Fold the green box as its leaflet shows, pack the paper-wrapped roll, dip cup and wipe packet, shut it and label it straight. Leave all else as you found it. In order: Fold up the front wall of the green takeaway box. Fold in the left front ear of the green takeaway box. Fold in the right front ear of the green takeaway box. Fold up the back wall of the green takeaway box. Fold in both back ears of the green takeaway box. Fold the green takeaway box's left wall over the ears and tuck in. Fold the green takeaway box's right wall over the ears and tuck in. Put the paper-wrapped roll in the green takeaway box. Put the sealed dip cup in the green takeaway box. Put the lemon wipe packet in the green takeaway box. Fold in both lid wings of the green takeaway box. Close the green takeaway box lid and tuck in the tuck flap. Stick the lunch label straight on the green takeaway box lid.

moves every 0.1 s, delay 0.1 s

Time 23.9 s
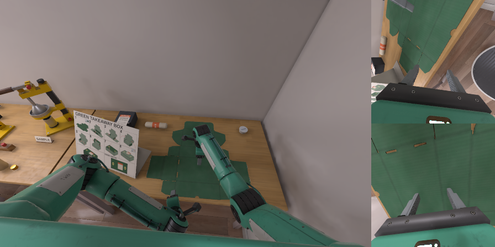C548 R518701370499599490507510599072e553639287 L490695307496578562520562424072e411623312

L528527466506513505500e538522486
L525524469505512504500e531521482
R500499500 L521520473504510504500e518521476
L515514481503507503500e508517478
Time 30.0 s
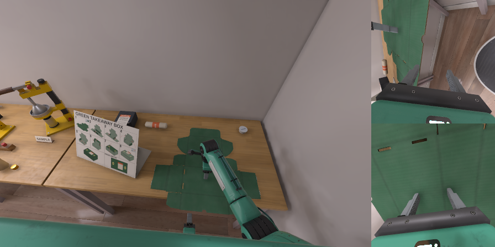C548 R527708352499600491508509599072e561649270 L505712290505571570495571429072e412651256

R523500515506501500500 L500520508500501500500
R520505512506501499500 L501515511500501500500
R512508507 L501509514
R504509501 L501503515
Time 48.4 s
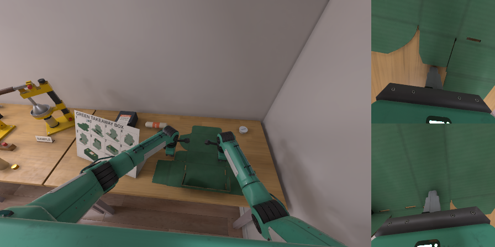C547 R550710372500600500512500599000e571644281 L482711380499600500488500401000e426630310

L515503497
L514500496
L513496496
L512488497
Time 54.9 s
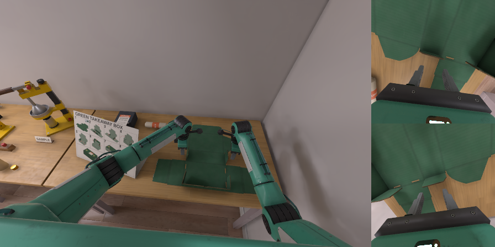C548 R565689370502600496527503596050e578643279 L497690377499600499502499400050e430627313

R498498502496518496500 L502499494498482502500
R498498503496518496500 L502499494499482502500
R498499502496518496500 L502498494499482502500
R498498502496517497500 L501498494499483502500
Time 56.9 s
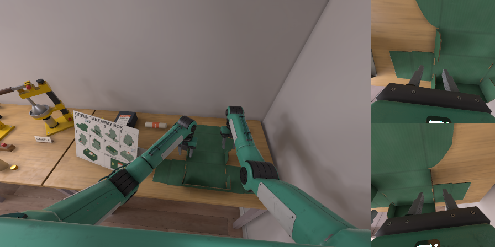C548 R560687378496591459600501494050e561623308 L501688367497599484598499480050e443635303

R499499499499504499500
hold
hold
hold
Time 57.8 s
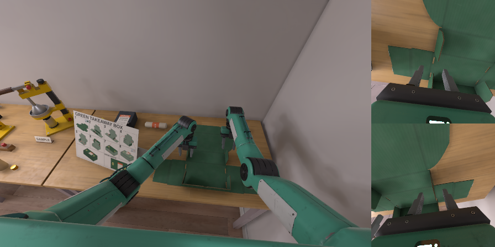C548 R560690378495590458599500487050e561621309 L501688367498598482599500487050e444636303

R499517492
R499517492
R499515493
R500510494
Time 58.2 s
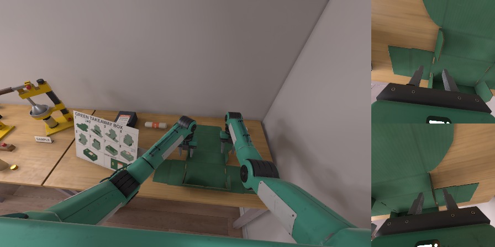C548 R560697375495590458599500487050e561622308 L501688367498598482599500487050e444636303

R500505495
R499502497
hold
hold
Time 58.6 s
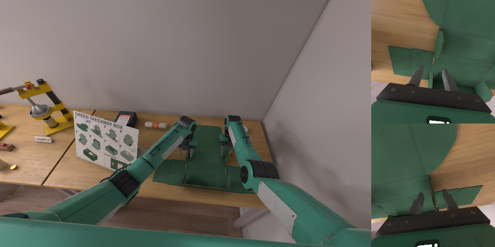C548 R560701374495590458599500487050e562623308 L501688367498598482599500487050e444636303

hold
R500498498
hold
R500498497
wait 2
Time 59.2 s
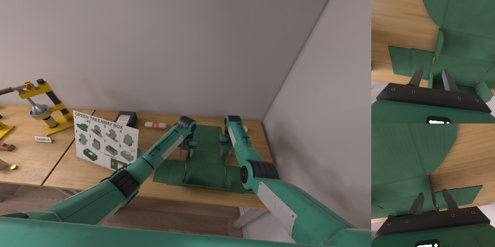C548 R560701374495590458599500487050e562623307 L501688367498598482599500487050e444636303

hold
R500498498500499500460
R500498498500499500460
R500498498501500500462
hold
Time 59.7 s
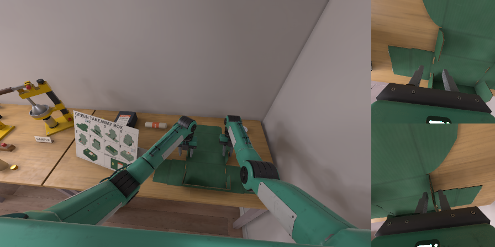C548 R560701374495590458599500488017e562623307 L501688367498598482599500487050e444636303

hold
hold
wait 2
R499498498501500500500
R499498497503500500500
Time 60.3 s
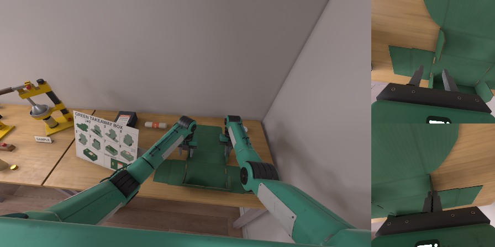C548 R560701374495591458599500488002e561624307 L501688367498598482599500487050e444636303

R499497496507500499500
R499495494512500498500
R499494491516500498500
R499494490518500497500
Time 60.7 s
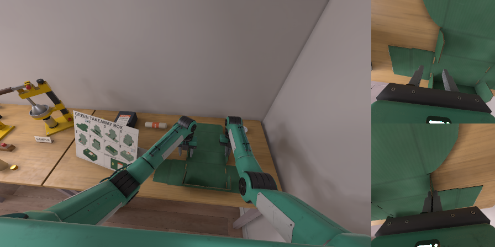C548 R559700373496594467599500488002e560632298 L501688366498598482599500487050e444636302

R498495491519499497500
R498496491519499497500 L500500499
R499497491519500497500 L500502499
R499497491520499497500 L500506499
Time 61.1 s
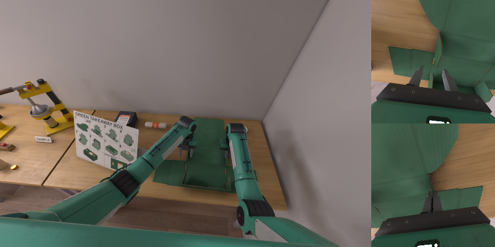C548 R559697369499600493599500488003e557644279 L501688367498598482599500487050e445636303

R498497490520499498500 L499509498
R498498490520499498500 L499511498
R498499490520499497500 L500512499
R498500490519500497500e495509458 L500512499501499500500
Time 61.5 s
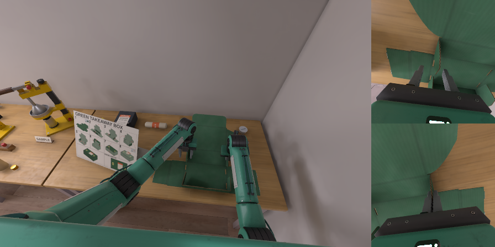C548 R559696366502598521599500488003e556651261 L501692367498598482599500487050e445636302

R498500491517500498500e495506464 L500509499
R499501493513499498500 L500506499
R499501495508499499500
hold
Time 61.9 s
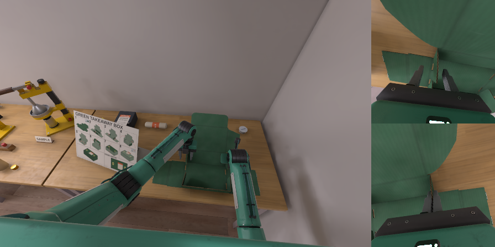C548 R558695363505590544599500487003e554654245 L501696367498599483599500488050e446636302

hold
hold
R500502499501500499500 L499499499500500500460
L499499499500500500460
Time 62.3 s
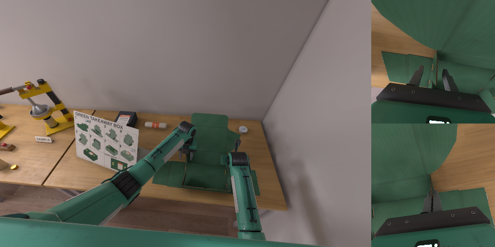C548 R558695362505589546599500488002e554655243 L501697367498599483599500488050e446636302

L500499499500500500460
hold
hold
hold
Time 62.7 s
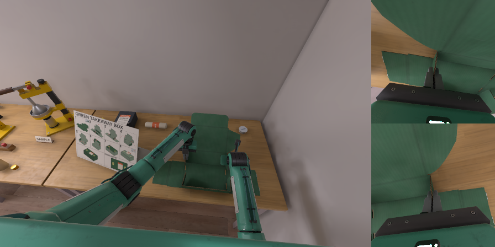C548 R558695362506588546599500487002e554655243 L501697367498598483599500488003e446636302

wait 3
R500502500500500500540
R500502500500500500540
R500500500501500500538
hold
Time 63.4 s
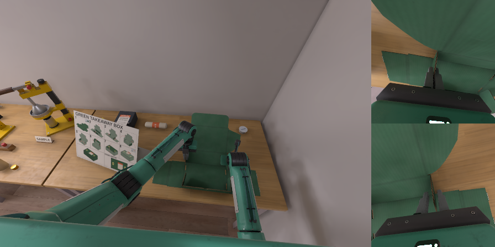C548 R558696362506589546599500487034e554655243 L501696367498598482599500488002e446636302

hold
R499496497
R499491494 L499500499
R498481486 L499500499502500500500
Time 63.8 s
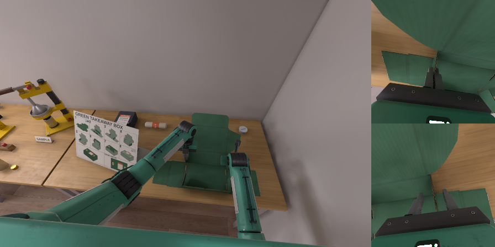C548 R558695362506588547599500487050e554655243 L501696367498598482599500488002e446636302

R496475477502499499500 L499500498504500499500
R494482467506499499500 L499501496509500499500
R494494459508500499500 L499502493513500499500
R494503457510500499500 L498503491516500498500e478514479
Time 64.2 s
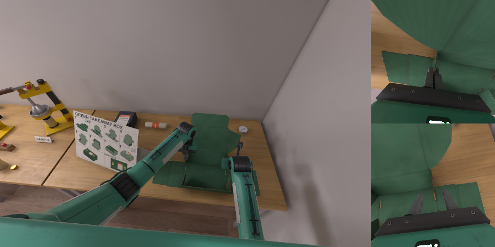C548 R557687352506586550599500488050e553655232 L501697366498599487599500488002e444638299

R495508462510500499500 L498505491517500498500
R497514480507500499500 L498506492518500498500
R500520500 L498507492517500498500
R502524513501500500500 L499508493517501498500
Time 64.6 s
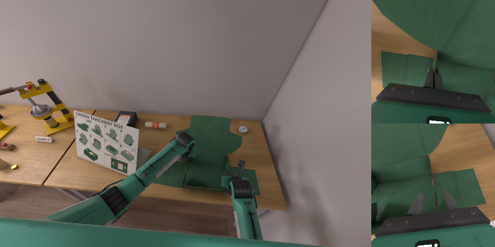C547 R555691339508579561599500487050e552652213 L501698364502599513599500488002e435644291

R503524518 L499509493517501499500
R502517514 L499510493516500499500
R502511508 L499510493516500498500
L498510494512501499500
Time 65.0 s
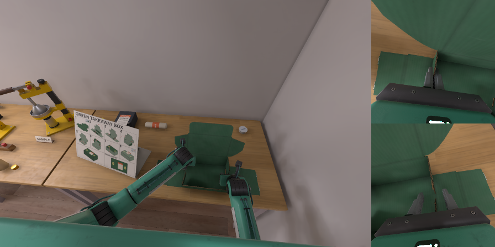C548 R556700345508578562599500487050e553654217 L501699361505592538599500488003e427648279

R500500500 L499508495507501500500
L499506497503500500500
R500500500
hold
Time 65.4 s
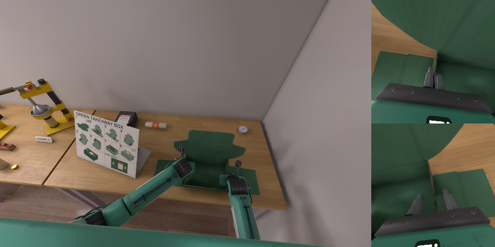C547 R556702346508578562599500487050e554654219 L501701360507585552599500488002e424650274

hold
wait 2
R500500500
R500501501
hold
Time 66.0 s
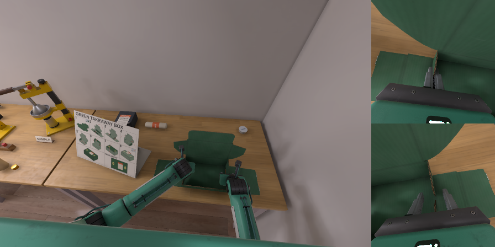C547 R556702346508578562599500487050e554654219 L501701359507585552599500488002e424650274

hold
R500499499
hold
R501499498500500500460
R502498495500500500460
R502498495500500500460
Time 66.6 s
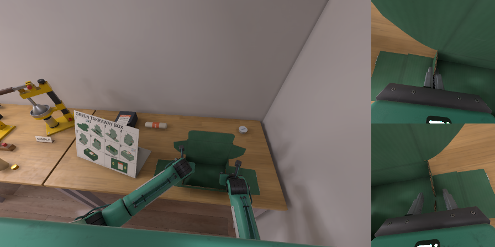C547 R556702346508578562599500487047e554654219 L501701359507585552599500488002e424650274

R501499497500500500475
hold
hold
hold
R501500500499499499500
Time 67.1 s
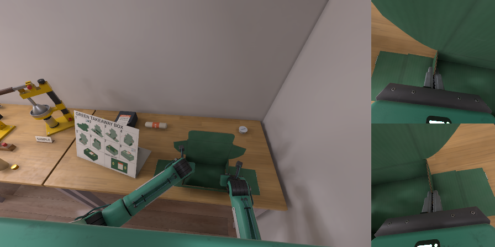C547 R557702345507579561599501487003e554654218 L501701359507585552599500488002e424650274

R501504501495500500506
R501509501490500501500
R501512501487500501506
R501513502488500500500 L499504499
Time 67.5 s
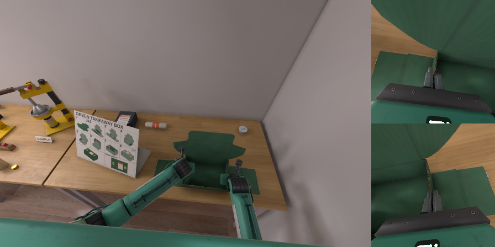C547 R557703346506582556599501488003e555654222 L501701360507585552599500488002e424650274

R501512501490500500500
R501509500492500500500
R501506499496500500506
hold
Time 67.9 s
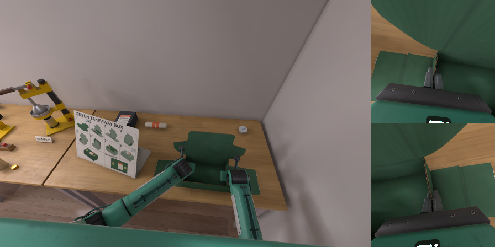C547 R557707346505590544599501488003e555655229 L501701359507585552599500488002e424650273

hold
R501503499499500499500
hold
hold
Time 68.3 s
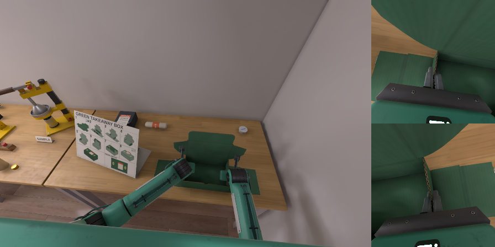C547 R557707347505590542599501488003e555655230 L501701359507585552599500487002e424650273

R501502499500500499490 L499503499498500501540
L499503499498500501540
L500502500499500500540
L500500500500500500539
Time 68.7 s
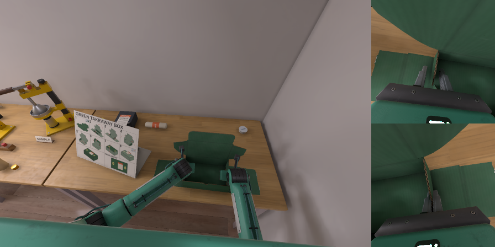C548 R557707346505591542599501488003e555655230 L501702359506586551599500487042e424650273

hold
hold
L500499499
L500498498499500500500
L499497495498500500500
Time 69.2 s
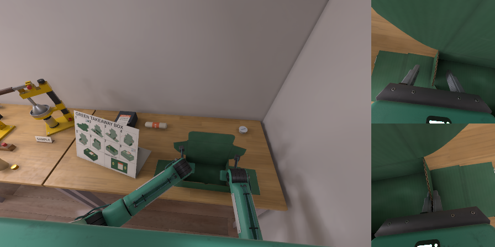C548 R557707346505591542599501488003e555655230 L500702359506586551599500487070e424650273

L495493487495499501500
L492490478492499501500
L490490475494500501500e487500493
L487493477497500500500
